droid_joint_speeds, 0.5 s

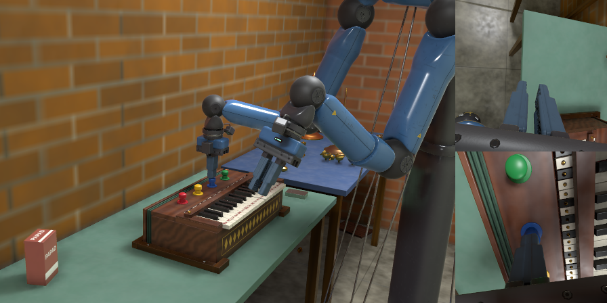R joints 6 15 89 0 -104 -51, 523 -265 165, 0 0 -100, -71 71 0, 0. L joints 10 15 114 0 -101 -150, 577 304 321, 46 8 -88, 58 -78 23, 15. Torso joints 784. Base. Camera 946 1241 677, -29 -92 -27, -96 29 4

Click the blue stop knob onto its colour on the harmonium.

[0.00, 0.02, 0.03, 0.00, -0.06, 0.00, 1.00, -0.01, 0.01, -0.02, -0.01, 0.01, 0.00, 0.85, 0.001, 0.000, 0.000, 0.000]
